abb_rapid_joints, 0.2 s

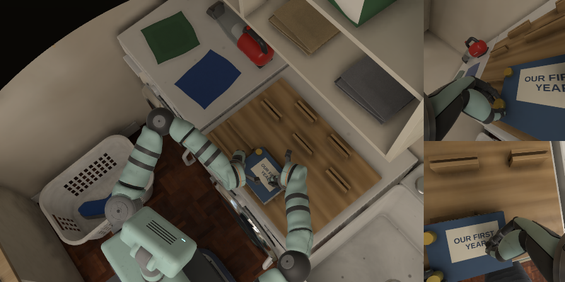R joints 115 31 -99 66 -75 83 -96, 554 63 920, -42 67 -62, 33 -52 -79, 0, tips 12 32 103, 18 40 105, 4 40 104. L joints 115 55 -99 116 113 -116 173, 510 179 917, 0 0 -100, -64 -77 0, 18, tips 13 -24 104, 20 -55 105, 5 -55 104. Torso joints 170. Base. Camera 277 -300 2485, 12 37 -92, 79 -60 -13
T_ROB_R: MoveAbsJ [115.0,30.7,-99.2,66.3,-75.1,82.7,-96.2], vmax, fine, tool0;
T_ROB_R: g_MoveTo 0.0;
T_ROB_R: Set_thumb [11.8,32.1,103.2];
T_ROB_R: Set_index [18.0,39.6,104.6];
T_ROB_R: Set_middle [3.6,40.1,104.4];
T_ROB_L: MoveAbsJ [115.3,55.2,-98.5,115.9,113.1,-116.5,172.8], vmax, fine, tool0;
T_ROB_L: g_MoveTo 17.9;
T_ROB_L: Set_thumb [13.2,-24.2,104.3];
T_ROB_L: Set_index [20.0,-54.8,105.3];
T_ROB_L: Set_middle [4.7,-54.5,104.5];
Set_torso [170.1];
Set_base [0.0,0.0,0.0];

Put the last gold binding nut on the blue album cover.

T_ROB_R: MoveAbsJ [115.0,30.7,-99.2,66.2,-75.1,82.7,-96.2], vmax, fine, tool0;
T_ROB_R: Set_thumb [12.1,34.2,102.5];
T_ROB_R: Set_index [18.2,41.3,104.5];
T_ROB_R: Set_middle [2.8,41.0,104.6];
T_ROB_L: MoveAbsJ [114.7,55.4,-98.2,116.0,112.0,-116.1,171.7], vmax, fine, tool0;
T_ROB_L: g_MoveTo 3.1;
T_ROB_L: Set_thumb [13.7,-35.0,101.4];
T_ROB_L: Set_index [19.1,-48.8,103.0];
T_ROB_L: Set_middle [5.5,-49.7,102.8];
